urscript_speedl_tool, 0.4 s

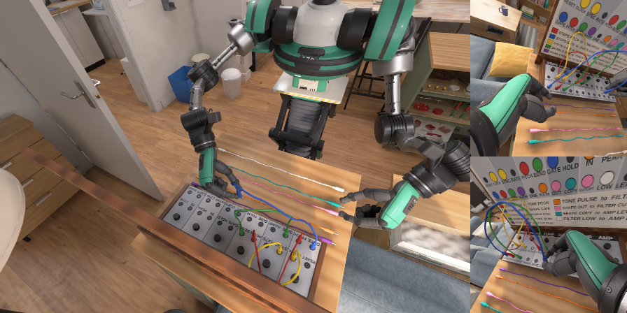R -37 479 313, 71 66 -25, -47 18 -86, 0, tips 13 35 125, 16 56 126, 6 45 66, -10 42 59, -21 41 54. L 223 473 252, -71 57 41, 25 -34 91, 7, tips 15 -31 124, 15 -63 126, 6 -43 74, -10 -40 66, -22 -39 59. Base. Camera 635, -6 73 68, 100 8 0

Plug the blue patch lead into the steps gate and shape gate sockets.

speedl(in_tool([-0.023, 0.148, 0.020, 0.09, -0.26, -0.52]), a=5) # right
rq_move(255) # right
set_thumb([0.001, 0.011, -0.005]) # right
set_index([0.002, -0.010, -0.004]) # right
set_middle([0.000, 0.000, -0.005]) # right
set_ring([-0.002, 0.004, -0.008]) # right
set_little([0.000, 0.003, -0.003]) # right
speedl(in_tool([0.000, 0.000, 0.000, 0.00, 0.00, 0.00]), a=5) # left
rq_move(235) # left
set_thumb([0.000, 0.000, 0.000]) # left
set_index([0.000, 0.000, 0.000]) # left
set_middle([0.000, 0.000, 0.000]) # left
set_ring([0.000, 0.000, 0.000]) # left
set_little([0.000, 0.000, 0.000]) # left
set_base([0.000, 0.000, 0.000])
